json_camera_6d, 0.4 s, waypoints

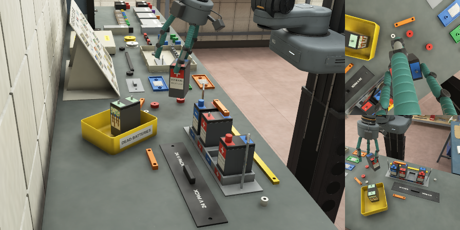R 1 -161 1165, -33 80 50, -23 -58 78, 82. Camera 561, 4 -89 -45
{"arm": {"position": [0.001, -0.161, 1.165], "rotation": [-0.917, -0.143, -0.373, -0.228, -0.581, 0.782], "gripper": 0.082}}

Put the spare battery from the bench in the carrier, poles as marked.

{"arm": {"position": [0.013, -0.175, 1.088], "rotation": [-0.717, 0.024, -0.696, -0.611, -0.501, 0.612], "gripper": 0.070}}
